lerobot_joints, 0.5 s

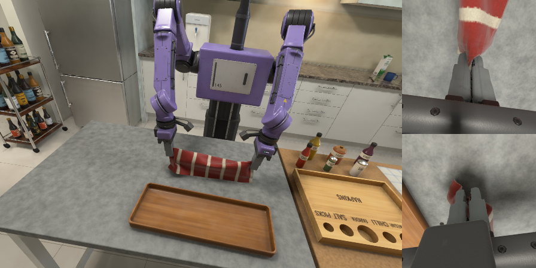R joints 143 5 6 111 7 -37 103, 472 -208 83, 1 11 -99, -100 -1 -1, 7. L joints 144 -13 8 108 31 -39 98, 470 126 82, 1 -10 -99, -100 -1 -1, 6. Torso joints 783. Base. Camera 1047 -55 584, -82 -5 -56, -13 99 10
{"right_j1.pos": 143.1, "right_j2.pos": 5.4, "right_j3.pos": 5.7, "right_j4.pos": 110.6, "right_j5.pos": 6.7, "right_j6.pos": -37.4, "right_j7.pos": 102.7, "right_grip.pos": 8, "left_j1.pos": 143.9, "left_j2.pos": -13.4, "left_j3.pos": 8.2, "left_j4.pos": 108.4, "left_j5.pos": 31.1, "left_j6.pos": -38.9, "left_j7.pos": 97.7, "left_grip.pos": 6, "t1.pos": 782.8, "forward.pos": 0.0, "left.pos": 0.0, "turn_left.pos": 0.0}

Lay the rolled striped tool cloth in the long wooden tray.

{"right_j1.pos": 128.6, "right_j2.pos": 4.6, "right_j3.pos": 7.0, "right_j4.pos": 85.7, "right_j5.pos": 8.2, "right_j6.pos": -45.3, "right_j7.pos": 106.1, "right_grip.pos": 8, "left_j1.pos": 126.6, "left_j2.pos": -13.2, "left_j3.pos": 1.9, "left_j4.pos": 79.6, "left_j5.pos": 30.2, "left_j6.pos": -49.4, "left_j7.pos": 101.1, "left_grip.pos": 2, "t1.pos": 782.8, "forward.pos": 0.0, "left.pos": 0.0, "turn_left.pos": 0.0}
